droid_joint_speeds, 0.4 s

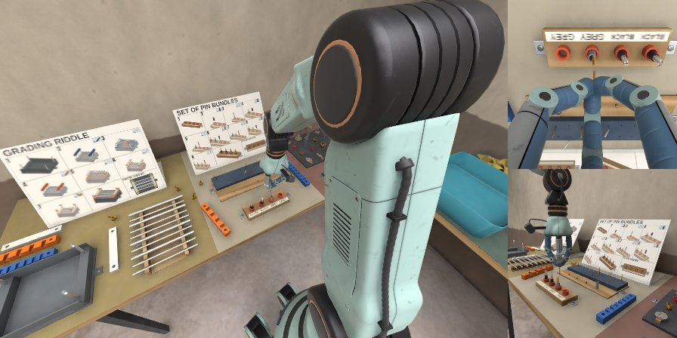R joints 26 7 118 6 46 -79, 346 -167 115, 0 0 -100, 65 76 0, 0, tips 0 -5 147, 7 4 146, -7 4 146. Torso joints 237. Base. Camera 39 160 638, 56 -44 -71, -62 -79 0

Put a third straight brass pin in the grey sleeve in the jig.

[0.02, -0.03, 0.10, -0.02, -0.08, -0.01, 1.00, 0.000, 0.000, 0.000, 0.000, 0.000, 0.000, 0.000, 0.000, 0.000, 0.000, 0.000, 0.000, 0.000]
